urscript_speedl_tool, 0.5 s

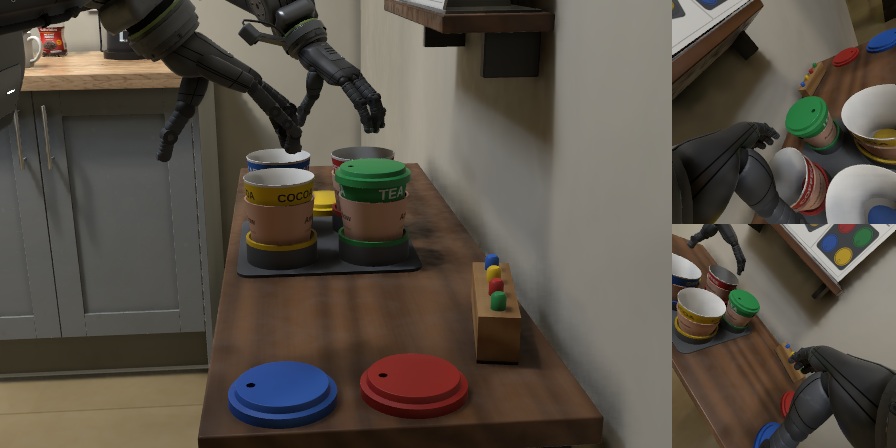R -105 168 769, 0 100 0, 94 0 34, 81, tips 13 -21 98, 18 99 98, 3 99 100, -10 99 97, -24 97 79. L -5 215 1131, 2 100 -1, -83 2 56, 81, tips 13 19 98, 18 -99 98, 3 -100 99, -11 -101 95, -23 -96 80. Base. Camera 370, 0 30 95, 100 1 0

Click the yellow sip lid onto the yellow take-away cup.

speedl(in_tool([0.001, 0.000, 0.000, 0.00, 0.00, 0.00]), a=5) # right
rq_move(0) # right
set_thumb([0.000, 0.000, 0.000]) # right
set_index([0.000, 0.000, 0.000]) # right
set_middle([0.000, 0.000, 0.000]) # right
set_ring([0.000, 0.000, 0.000]) # right
set_little([0.000, 0.000, 0.000]) # right
speedl(in_tool([-0.118, 0.151, 0.084, 0.00, 0.00, 0.30]), a=5) # left
rq_move(0) # left
set_thumb([0.000, 0.000, 0.000]) # left
set_index([0.000, 0.000, 0.000]) # left
set_middle([0.000, 0.000, 0.000]) # left
set_ring([0.000, 0.000, 0.000]) # left
set_little([0.000, 0.000, 0.000]) # left
set_base([0.000, 0.000, 0.000])
